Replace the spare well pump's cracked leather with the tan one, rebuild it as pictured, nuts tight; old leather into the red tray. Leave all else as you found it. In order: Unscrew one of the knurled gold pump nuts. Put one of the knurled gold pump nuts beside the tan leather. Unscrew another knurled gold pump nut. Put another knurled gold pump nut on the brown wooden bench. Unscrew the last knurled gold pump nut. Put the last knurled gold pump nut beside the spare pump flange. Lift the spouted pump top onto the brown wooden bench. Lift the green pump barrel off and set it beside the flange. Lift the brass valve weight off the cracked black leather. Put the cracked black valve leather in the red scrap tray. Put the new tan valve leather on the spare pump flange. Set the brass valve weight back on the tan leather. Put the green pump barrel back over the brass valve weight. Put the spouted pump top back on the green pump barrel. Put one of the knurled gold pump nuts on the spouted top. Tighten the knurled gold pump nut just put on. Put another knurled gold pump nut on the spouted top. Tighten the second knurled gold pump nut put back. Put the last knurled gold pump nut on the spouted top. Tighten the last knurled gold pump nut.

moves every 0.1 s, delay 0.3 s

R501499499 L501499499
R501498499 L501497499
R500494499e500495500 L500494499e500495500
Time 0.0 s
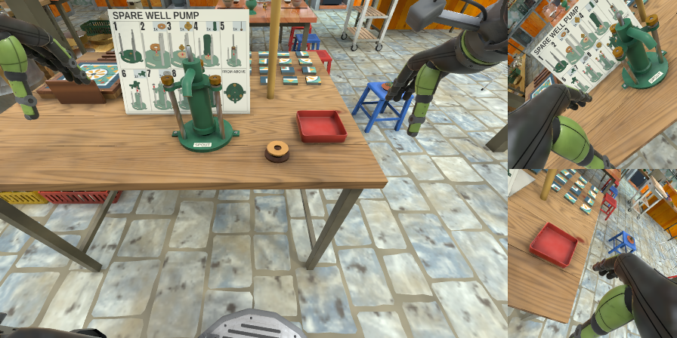C548 R571559338500600501515499599096t515488623i521606624m504606625r487607622l472604602e620550273 L418549336500600499485499401096t515512623i521394624m504394625r487393622l472396602e374528254

R500489500e500489500 L500489500e500490500
R500484500e500484500 L501483500e500484500
R501480499e500481500 L501479499e500480500
R501475499e499477501 L501474499e501476500
R501474499e499477501 L501474499e501476500
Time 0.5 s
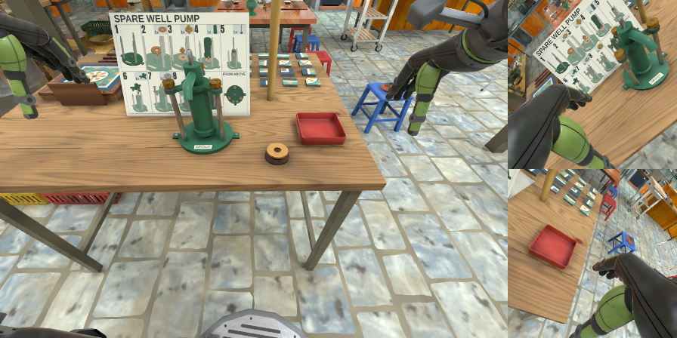C548 R571558339500600501515499599096t515488623i521606624m504606625r487607622l472604602e620550273 L418548336500600499485499401096t515512623i521394624m504394625r487393622l472396602e374527254

R500477499e499478501 L500476499e500478500
R500477500e500478500 L500477500e500478500
R501477500e500478500 L500478500e500478500
R501477499e500478500 L501478499e500478500
R501478499e500478500 L501477499e500478500
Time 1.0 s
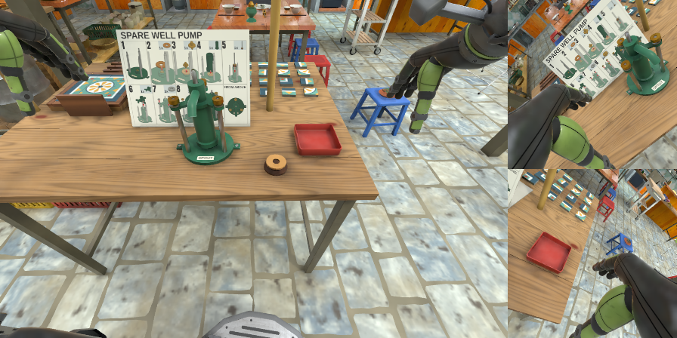C548 R571557338500600500515500599096t515488623i521606624m504606625r487607622l472604602e619549274 L418547336500600499485499401096t515512623i521394624m504394625r487393622l472396602e374527254

R501478499e500478500 L501477499e500478500
R501477499e500478500 L501477499e500478500
R500477499e500478500 L501477499e500478500
R500477499e500478500 L500477499e500478500
R500478499e500478500 L500477499e500479500
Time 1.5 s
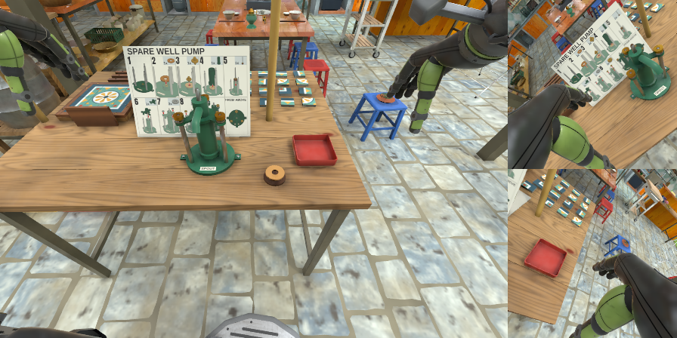C548 R571557338500600500515500599096t515488623i521606624m504606625r487607622l472604602e619549274 L418547336500600499485499401096t515512623i521394624m504394625r487393622l472396602e374527253

R501478499e500479500 L500477499e500479500
R501479499e500480500 L501479498e500480500
R501479499e500480500 L501479498e500480500
R501479498e500480500 L501479499e500480500
R501479498e500480500 L500478499e500480500
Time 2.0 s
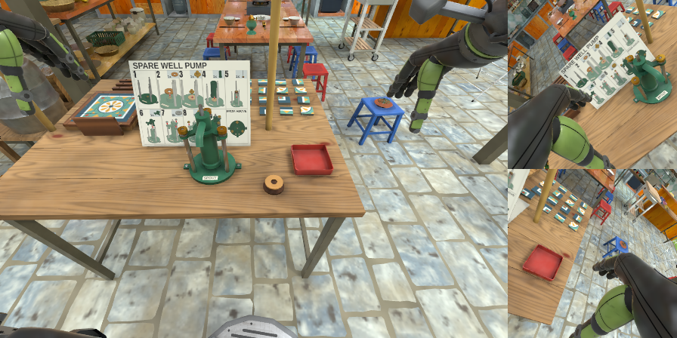C548 R571557338500600500515500599096t515488623i521606624m504606625r487607622l472604602e619549274 L418547336500600499485499401096t515512623i521394624m504394625r487393622l472396602e374526253

R500480498e500481500 L500480498e500481500
R500481499e500481500 L501481498e499482500
R501484499e501482498 L501484499e498484501
R501489499e502487498 L501488499e499488501
hold
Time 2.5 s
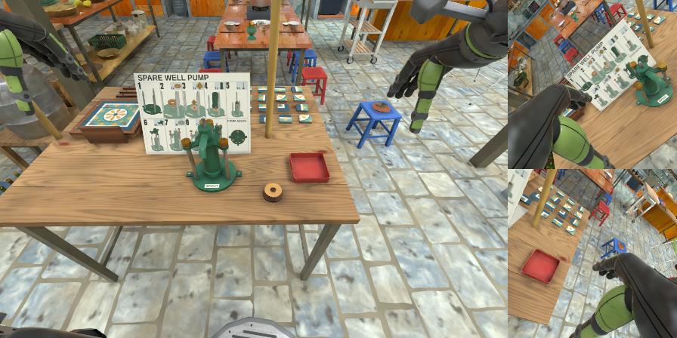C548 R571557338500600500515500599096t515488623i521606624m504606625r487607622l472604602e619549274 L418548336500600499485499401096t515512623i521394624m504394625r487393622l472396602e374527253

hold
R500498498
L500497498
hold
hold
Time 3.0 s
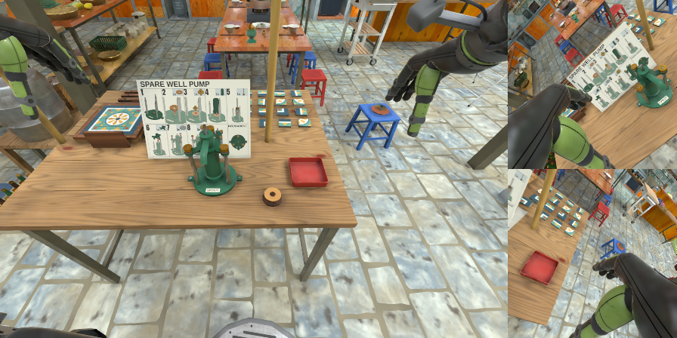C548 R571559338500600500515500599096t515488623i521606624m504606625r487607622l472604602e620550273 L418549336500600499485499401096t515512623i521394624m504394625r487393622l472396602e374528253

hold
Ri501500500m501500500r500484501l500495502
Ri502500500r500456492l502471507
Rm502500500r502437465l506442491
Ri502500500r503451448l507441464
Rr502477457l505466455
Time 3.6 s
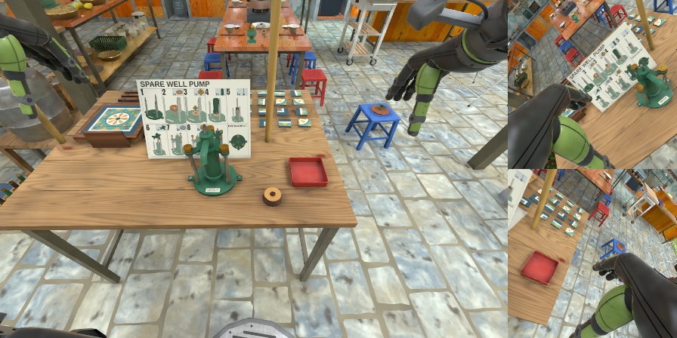C548 R571559338500600500515500599096t515488623i522605624m505606625r487588622l472596606e620550273 L418549336500600499485499401096t515512623i521394624m504394625r487393622l472396602e374528253

Rl501492466
Rl500500488
Rr500500498l501500498
Rr500500498l501500498
Li501500500m501500500r500516501l500505502
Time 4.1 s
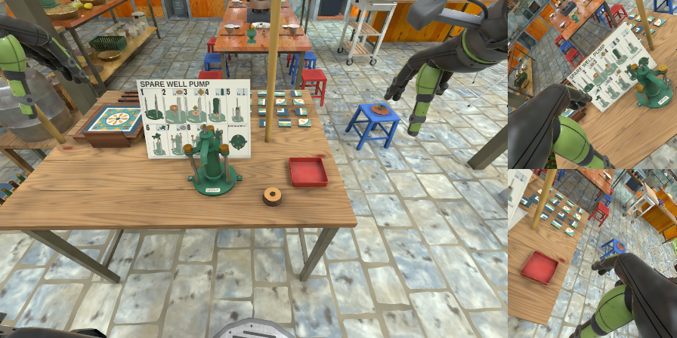C548 R571559338500600501515499599096t515488623i524605624m506606625r490539570l478539562e620550273 L418549336500600499485499401096t515512623i521394624m504394625r487393622l472396602e374528253

Rr500500498 Li502500500r500543492l502529507
Rl500500499 Lm502500500r502563465l506558492
Rr500501499l500500499 Li502500500r503549448l507559464
Rr500501499 Lr502523457l505534455
Lr501504479l501508465
Ll500500488
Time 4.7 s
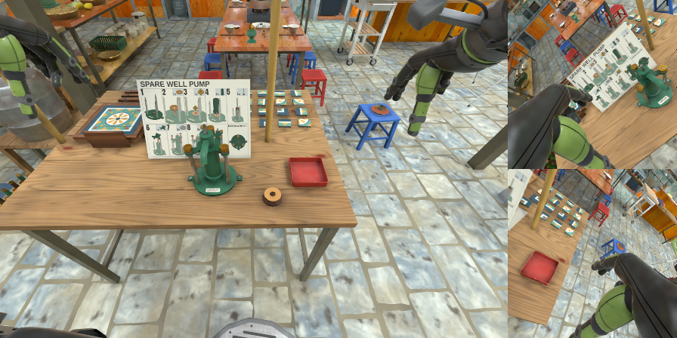C548 R571559338500600500515500599096t515488623i524605624m506606625r490539567l479539560e620550273 L418549336500600499485499401096t515512623i523395624m505394625r488437613l474426609e374528253

Rt500503501i500496501m500496500 L502499499t500497501i500504501m500504500r500500496l500500495
R493506497500505500500t500512501i500485501m500488500 L509510499500498500500t500488501i500515501m500512500
R483514495500512500500m500488500e494493507 L519523498500495500500m500512500r500499497
R477519494500516500500t500513500i500489500m500488500e492488509 L527534499501492500500t500487500i500511500m500512500
R476519493500517500500t500511500i500489500m500488500e489483511 L531538499501491500500t500489500i500511500m500512500
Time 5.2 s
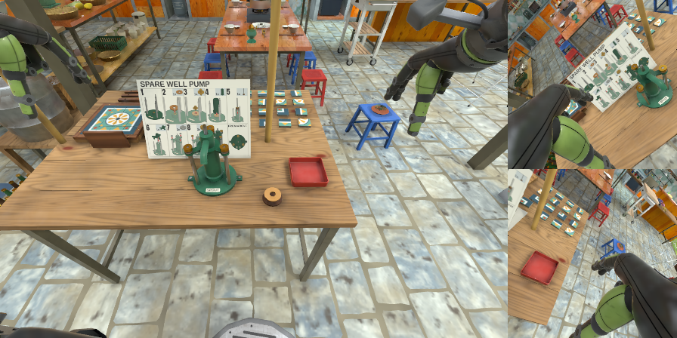C548 R571559338500600501515499599096t515489623i524603625m506604625r490540567l479539560e619550274 L418549336500600499486499401096t515511623i524397625m506396625r490460568l478461561e374528253

R475520493500517500500t500513500i500488500m500488500e485482514 L532540498500491500500t500487500i500512500m500512500
R476519493500517500500t500513500i500489500m500488500e481481516 L532540498500491500500t500487500i500511500m500512500
R476519493500517500500t500510500i500498500m500496500r500500499e479482517 L532540498501491499500t500490500i500502500m500504500r500500499l501500499
R476519493500517500500t500501500i500498500m500498500e477481517 L533539499501491499500t500499500i500502500m500502500r500501500
R475520493500517500500t500505499i500495499m500496499e473481518 L531538499501492499500t500495499i500505499m500504499r500500499
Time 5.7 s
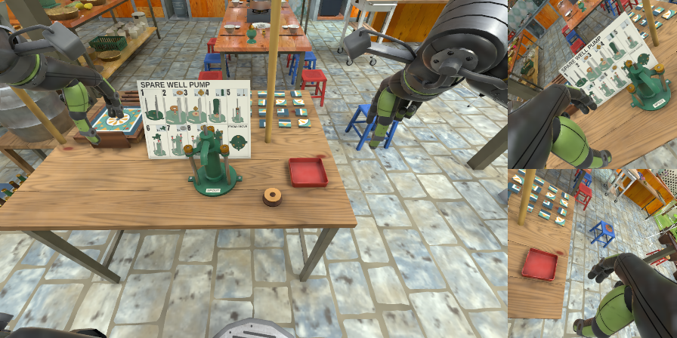C548 R558570335500600501543499590058t515510624i524581626m506584625r490540567l479539560e613542280 L433569335499600499501499400058t515490624i524419626m506416625r490460566l478461560e378520259

R476519494500518500500t502523496i499485498m500486497r500501498l500500498e470481518 L530536499501492499500t502477496i499515498m500514497r500500498l500499498
R476519494500517500500t500504500i500497500m500498500r500501500l501500500e468481517 L526531499501492499500t500496500i500503500m500502500r500499500l500499500
R475519493500517500500t500495501i500504501l500500501e466482516 L523527498501494499500t500505501i500496501r500500501l500500501
R475519493500517500500t499487502r500500501l500500501e464483514 L515517498501496499500t499513502
R477517493500516500500e464485512
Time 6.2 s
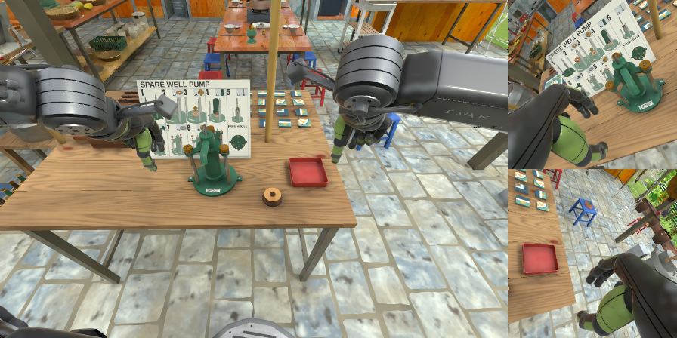C548 R545581332500600500569499572029t516527623i523570624m506572624r490540565l479539559e598532289 L449590335500600499516500401029t516473623i523430624m506428624r490460565l479461558e393509278

R484511495500511501500e476491507
R494503497
hold
hold
hold
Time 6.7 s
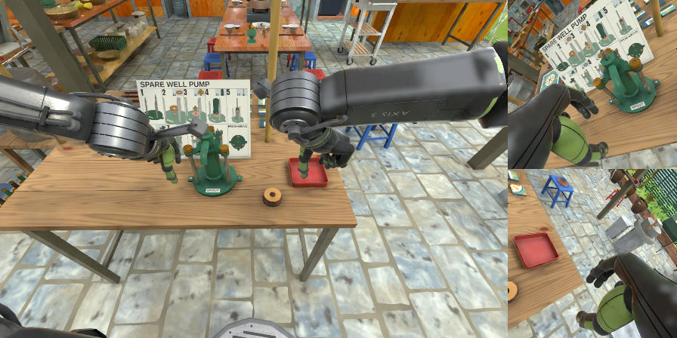C548 R534590330500600500585500553046t515516625i524577626m506578625r490540566l479539560e584526294 L454596334500600500521500402045t515483625i524423626m506423625r490460566l479461560e398509283

hold
hold
R500498498 L500498498
hold
hold
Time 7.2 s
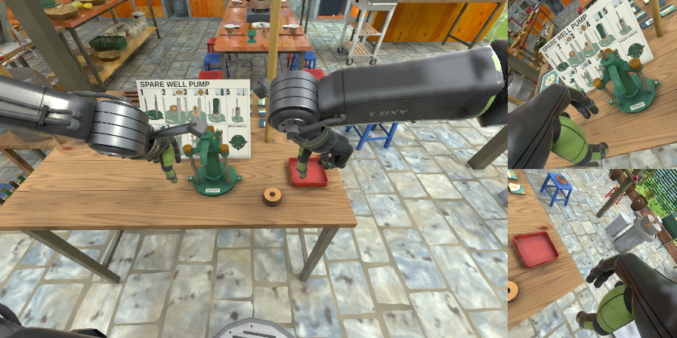C548 R534590330500600500585500553046t515516625i524577626m506578625r490540566l478539560e584526294 L454596334500600500521500402046t515484625i524423626m506423625r490460566l479461560e398509283

hold
B501502501
B507509504
B516519510
B524530515
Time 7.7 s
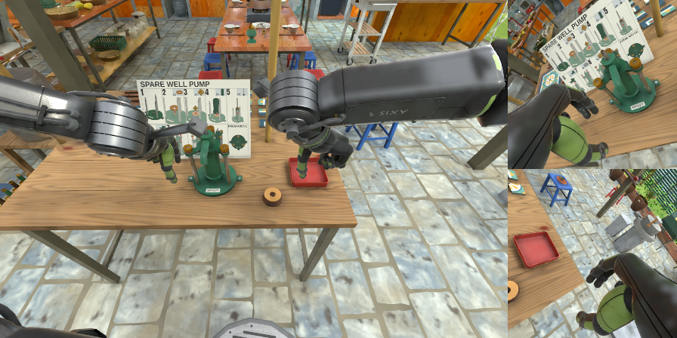C548 R534589330500600500585500553046t515516625i524577626m506578625r490540566l478539560e584525294 L454596334500600500521500402046t515484625i524423626m506423625r490460566l479461560e398509283

R495501504 B531539519
B536546522
B538548524
B536547523
B533542521
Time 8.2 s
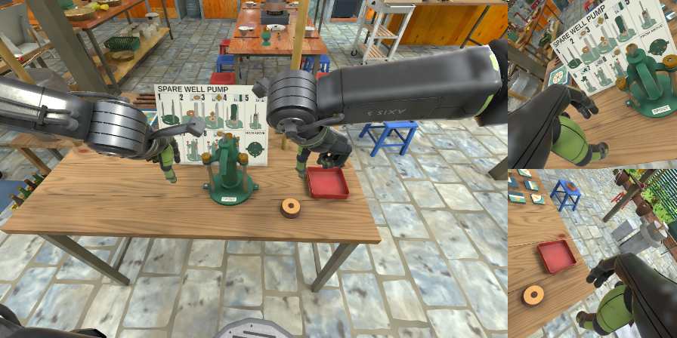C548 R533589330499600500585500553046t515516625i524577626m506578625r490540566l478539560e583526295 L453596335500600500521500402046t515484625i524423626m506423625r490460566l479461560e397509283

B528535518
B520526513
L504497497500500501500 B511515507
hold
hold
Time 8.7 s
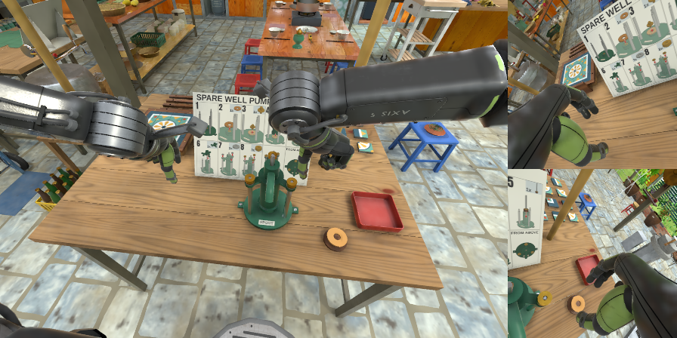C548 R534589329500600500585500553046t515516625i524577626m506578625r490540566l478539560e586525292 L455596333501600500521500402046t515484625i524423626m506423625r490460566l479461560e399508281

hold
L499500500
hold
hold
hold
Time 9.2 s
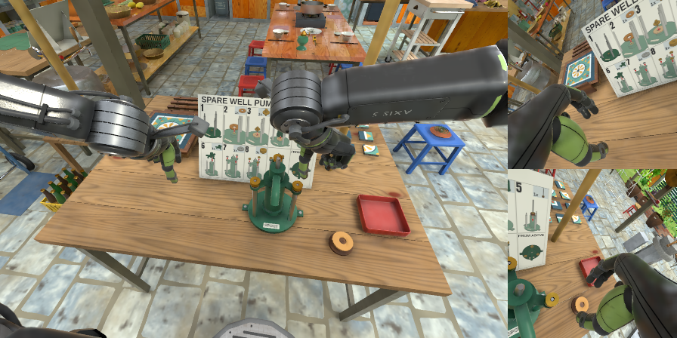C548 R534589329499600500585500553046t515516625i524577626m506578625r490540566l478539560e584525295 L454595334500600500521500402046t515484625i524423626m506423625r490460566l479461560e398508284

hold
hold
R498511502500506500500e488498504
R494522508500513500500e478502509
R492526510500516500500e476511512 L499500500
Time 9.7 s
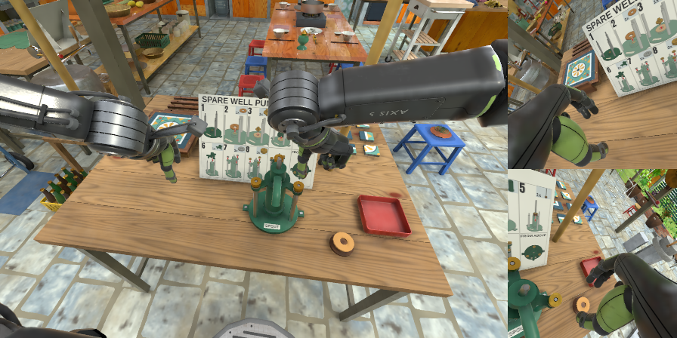C548 R534589329500600500585500553046t515516625i524577626m506578625r490540566l478539560e584525294 L454596334500600500521500402046t515484625i524423626m506423625r490460566l479461560e398508283

R492526509500515500500
R494523507501513500500
R496517504501510500500
R499509501
R501502500500502500500
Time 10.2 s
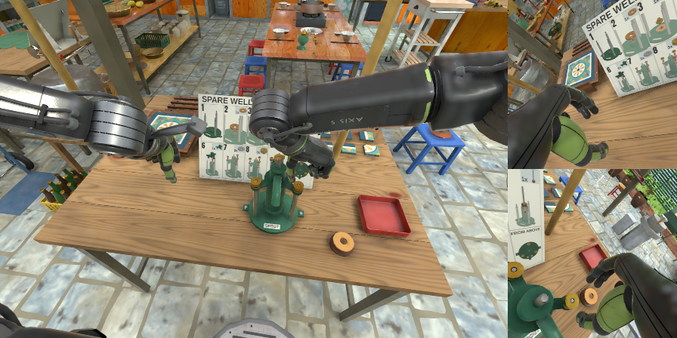C548 R530602334500600500595500530046t515516625i524577626m506578625r490540566l478539560e574531299 L454596334500600500521500402046t515484625i524423626m506423625r490460566l479461560e398508282

hold
hold
R500506498t500507500i500494500m500495500
R500512498
R500513498500499500500i500494500m500495500
